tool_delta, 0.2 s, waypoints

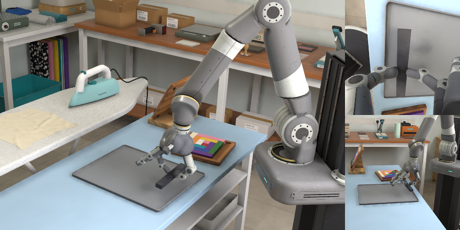R 37 851 1494, -12 99 7, -86 -14 49, 17, tips 0 -22 158, 30 117 164, 0 18 160, -30 110 168. Base. Camera 1698, 2 39 92, 100 -5 0

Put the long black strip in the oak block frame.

R450494499500500502485t500502499i500500500m500497498r500500500 B500500500
